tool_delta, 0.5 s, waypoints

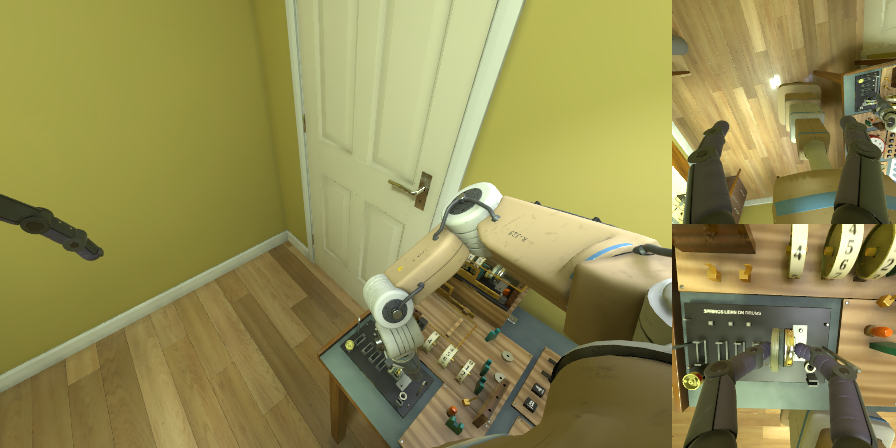R 159 688 283, 20 97 17, 65 0 -76, 23, tips 0 -20 146, 0 19 146. L -331 210 169, 0 100 0, 87 0 50, 126, tips 0 75 146, 0 -74 147. Base. Head -30 40. Camera 740, 0 65 76, 100 0 0

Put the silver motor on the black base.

R500499500500500500511t500495500i500505500 L500500500500500500500 B500500500 E501500
